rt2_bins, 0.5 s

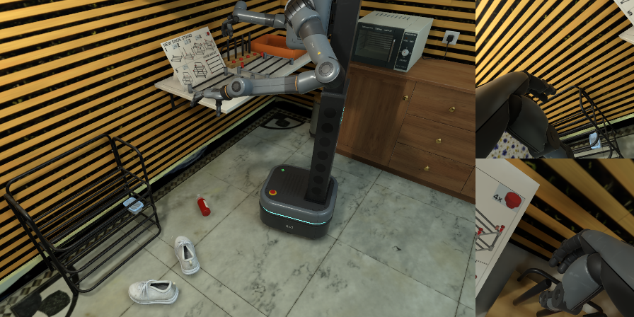R 677 -478 999, 6 -3 -100, 88 -47 6, 40, tips 17 19 124, 26 75 124, 6 75 125, -15 75 121. L 397 418 956, 40 -1 -91, -91 0 -40, 96, tips 17 13 122, 29 -106 123, 6 -107 125, -18 -107 121. Base. Camera -220 1557 1642, 31 -74 -60, -93 -37 -2

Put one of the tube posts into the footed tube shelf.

0 128 127 98 127 126 128 149 128 128 128 128 128 128 128 128 128 128 128 128 128 128 128 128 128 128 0 128 128 128 128 128 128 128 128 128 128 128 128 128 128 128
